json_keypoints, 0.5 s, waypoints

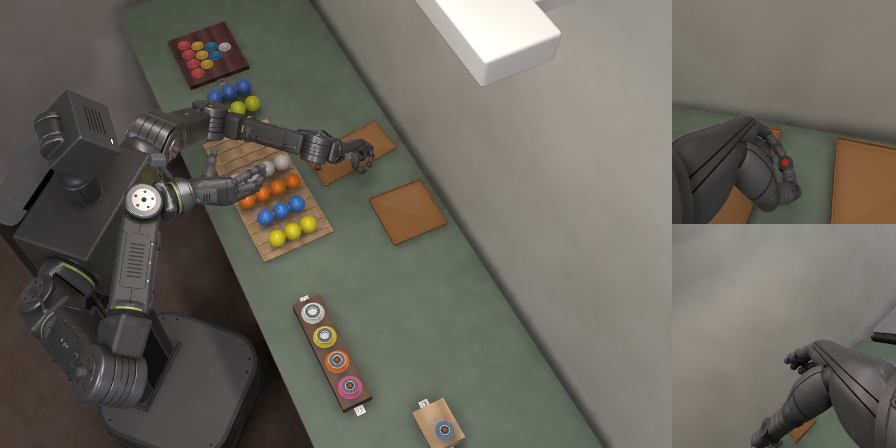R 346 113 585, 2 96 -28, 100 -3 -4, 81, tips 13 -10 103, 18 89 104, 3 90 105, -11 90 102, -24 88 86. L 463 536 72, 54 -3 -84, -7 -100 0, 7, tips 15 -25 91, 15 -51 92, 5 -37 57, -9 -35 50, -18 -34 46. Base. Camera 844 -605 1729, -21 48 -85, 94 34 -3
{"right": {"points": [343.4, -2.6, 618.4, 295.5, 114.4, 587.3, 396.0, 111.1, 583.0], "thumb": [12.5, -10.3, 103.3], "index": [17.8, 89.0, 104.3], "middle": [3.3, 89.6, 105.3], "ring": [-10.6, 89.9, 102.2], "little": [-23.6, 87.9, 85.8]}, "left": {"points": [398.6, 539.8, 173.3, 462.3, 522.3, 72.3, 464.2, 548.9, 72.4], "thumb": [15.0, -24.6, 90.6], "index": [15.2, -50.9, 91.7], "middle": [5.3, -36.9, 56.6], "ring": [-8.7, -34.8, 50.4], "little": [-18.4, -33.6, 45.8]}, "base": [0.0, 0.0, 0.000]}

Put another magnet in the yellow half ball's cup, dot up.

{"right": {"points": [343.2, -2.4, 618.2, 295.4, 114.6, 587.1, 395.8, 111.2, 582.9]}, "left": {"points": [421.3, 431.7, 171.3, 472.2, 389.4, 70.5, 483.6, 409.5, 70.5], "thumb": [14.2, -26.7, 89.6], "index": [15.2, -47.9, 90.6], "middle": [5.3, -36.9, 55.6], "ring": [-8.8, -35.4, 49.7], "little": [-17.4, -33.6, 44.9]}, "base": [-0.1, 0.1, 0.000]}
